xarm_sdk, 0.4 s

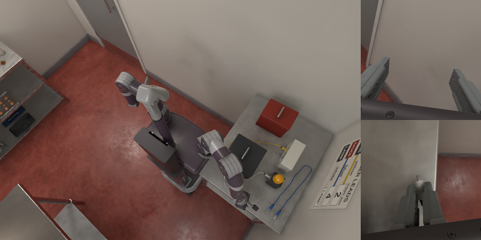R -57 -555 39, 9 -38 -92, -98 -21 -1, 12. L 203 488 179, 83 50 -25, 56 -78 28, 94. Base. Camera -250 -379 1451, 26 31 -91, 60 -79 -10
right.set_servo_cartesian([-56.9, -554.9, 38.7, -179.3, -22.8, -78.2])
right.set_gripper_position(113)
left.set_servo_cartesian([202.7, 488.1, 179.0, 132.0, -67.8, 81.6])
left.set_gripper_position(850)
base.move(0.0, 0.0, 0.0)

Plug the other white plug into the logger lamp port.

right.set_servo_cartesian([-56.9, -555.3, 57.3, -179.1, -22.7, -78.3])
right.set_gripper_position(3)
left.set_servo_cartesian([202.8, 488.3, 178.9, 132.1, -67.7, 81.5])
base.move(0.2, 0.0, 0.0)
